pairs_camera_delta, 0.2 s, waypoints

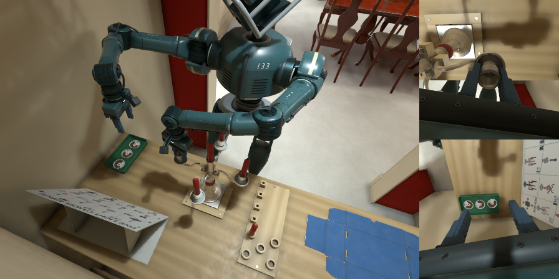R -310 -63 829, -1 64 77, -22 75 -63, 66. L -116 64 893, 2 66 76, -81 -43 40, 30. Base. Camera 961, 1 -64 -77

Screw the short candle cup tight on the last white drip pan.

R: position x=-1 y=+0 z=+0 | L: rotation rx=+0.0 ry=-1.0 rz=-1.1 grip=-9 | base forward=+0 left=+0 turn_left=+0.0
